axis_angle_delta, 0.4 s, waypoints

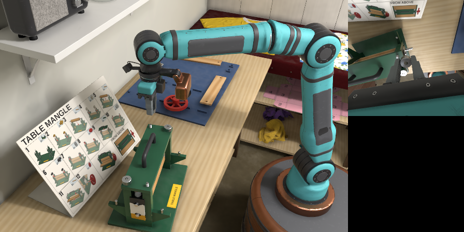R 668 350 249, 0 -1 -100, 6 -100 1, 25. Base. Camera 299 1205 934, 25 -75 -61, -94 -33 1

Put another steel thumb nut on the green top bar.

position: -0.5 2.9 -0.6; rotation: 0.13 0.03 0.99 3.2; gripper: 1.4
base: 0.0 0.0 0.0
